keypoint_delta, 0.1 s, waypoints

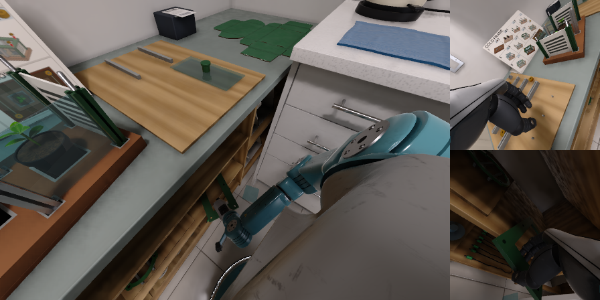R -10 723 180, 9 98 17, -55 -9 83, 31, tips 15 22 125, 24 69 125, 7 68 126. L -432 111 -297, -1 100 0, 50 0 -87, 20, tips 15 -30 124, 24 -65 125, 7 -65 125. Base. Head -47 54. Camera 1053, 0 81 59, 100 0 0

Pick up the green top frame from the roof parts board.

R500505499491499514508501489t506535488i496479493m499484493 L499500499499500506504500498t500500500i500500500m500500500 B500500500 E502495
